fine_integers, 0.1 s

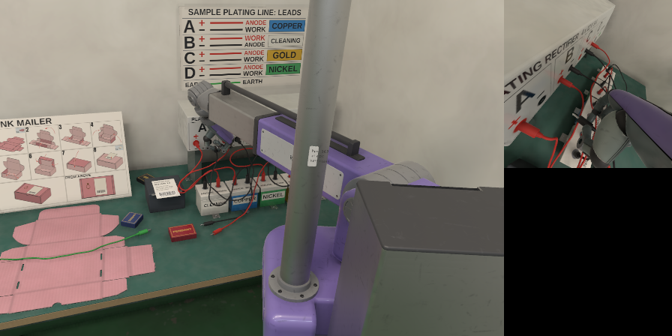R 659 375 194, 7 31 -95, 29 -92 -28, 0, tips 19 37 104, 19 58 104, 7 32 69, -8 29 63, -17 31 56. Base. Camera -619 266 819, 88 -1 -47, 2 -100 5
65858,37467,19352,-28105,-3972,-1608,0,1915,3693,10369,1898,5843,10437,670,3218,6910,-784,2866,6323,-1738,3120,5593,0,0,0

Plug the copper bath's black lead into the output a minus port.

67305,37877,18939,-28114,-4616,-1558,0,1988,4615,9801,2059,4982,9959,668,3218,6896,-791,2914,6273,-1679,3120,5688,4,0,0
